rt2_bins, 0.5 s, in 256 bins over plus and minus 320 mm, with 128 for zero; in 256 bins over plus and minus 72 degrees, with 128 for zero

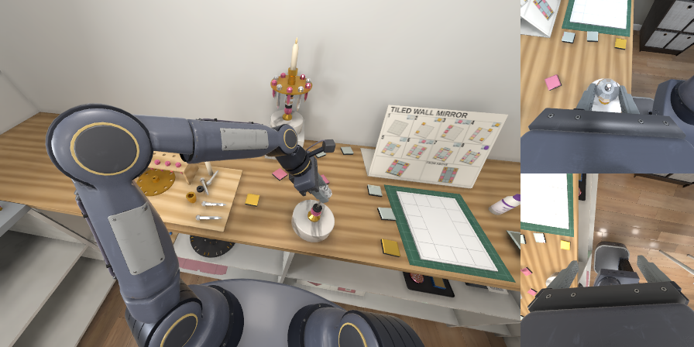R 117 -484 1192, 0 0 -100, -98 -21 0, 110. L 394 -126 1050, 0 -64 -77, -100 0 0, 42. Base. Head 8 49. Camera 48 10 1504, 65 9 -75, 14 -99 0

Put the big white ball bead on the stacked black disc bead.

0 128 128 128 128 128 128 0 128 128 107 128 128 128 168 128 128 128 128 128
